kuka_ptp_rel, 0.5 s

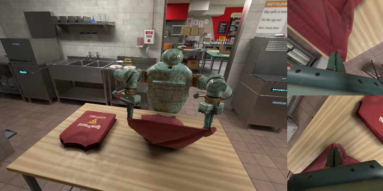R joints 122 27 -95 67 -120 114 35, 644 -200 1058, 17 0 -98, -54 -84 -9, 2. L joints 106 23 -63 63 127 -141 -57, 653 200 1059, 17 1 -99, -53 84 -8, 4. Torso joints 231. Base. Camera 1217 -23 1467, -89 -16 -43, -18 98 2

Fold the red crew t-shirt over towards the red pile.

R: PTP_REL {A1 -0.02, A2 0.05, A3 0.01, A4 0.00, A5 0.01, A6 -0.02, A7 -0.03}
R: GRIP(1.1)
L: PTP_REL {A1 0.02, A2 -0.07, A3 -0.03, A4 -0.06, A5 -0.01, A6 -0.01, A7 0.02}
L: GRIP(3.8)
SET_base({forward 11.3, left -0.5, turn_left 0.00})
